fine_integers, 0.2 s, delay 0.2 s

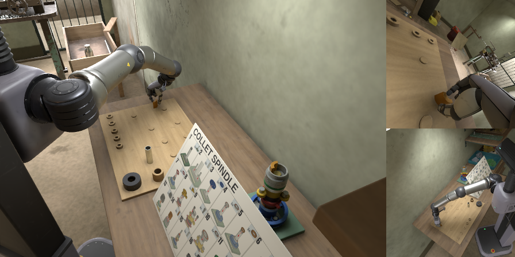R 602 -56 46, 0 0 -100, 10 99 0, 13, tips 13 21 105, 12 58 106, 6 36 62, -8 34 55. Base. Camera -314 -621 730, 72 30 -62, 38 -93 -1
60214,-5591,4589,1593,31374,1,1305,1272,2136,10451,1247,5756,10559,550,3645,6189,-838,3413,5510,0,0,0

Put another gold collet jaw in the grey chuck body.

60167,-5600,4593,1593,31373,2,597,1272,2636,10451,1347,5156,10559,546,3654,6209,-837,3357,5445,4,-2,0
